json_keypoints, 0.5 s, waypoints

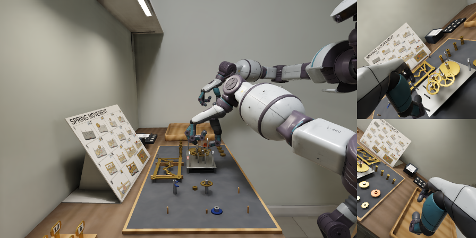R 639 -472 213, 0 0 -100, 100 9 0, 19, tips 24 31 133, 25 86 135, 9 54 93. L 727 35 114, 7 3 -100, -98 21 -7, 25, tips 24 -25 135, 25 -89 135, 9 -54 90. Base. Camera 794 851 357, 3 -99 -16, -100 -2 -3
{"right": {"points": [639.5, -471.7, 333.1, 619.9, -473.8, 213.1, 658.6, -470.3, 213.0], "thumb": [24.1, 30.8, 133.4], "index": [25.3, 85.6, 135.1], "middle": [8.7, 54.3, 92.8]}, "left": {"points": [718.0, 31.2, 233.4, 704.7, 40.1, 112.3, 749.0, 30.6, 115.3], "thumb": [24.1, -25.4, 134.7], "index": [25.0, -88.5, 135.1], "middle": [8.7, -53.9, 90.0]}, "base": [0.0, 0.0, 0.000]}

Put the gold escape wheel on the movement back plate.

{"right": {"points": [639.5, -470.2, 333.8, 619.9, -472.5, 213.8, 658.7, -468.9, 213.8], "thumb": [24.4, 30.3, 133.2], "index": [25.3, 85.7, 134.9], "middle": [8.7, 54.3, 93.0]}, "left": {"points": [730.3, 197.5, 222.4, 711.8, 212.2, 102.5, 749.0, 184.7, 102.3], "thumb": [24.1, -25.5, 133.3], "index": [25.0, -90.4, 135.5], "middle": [8.7, -54.1, 92.1]}, "base": [0.0, 0.1, 0.000]}
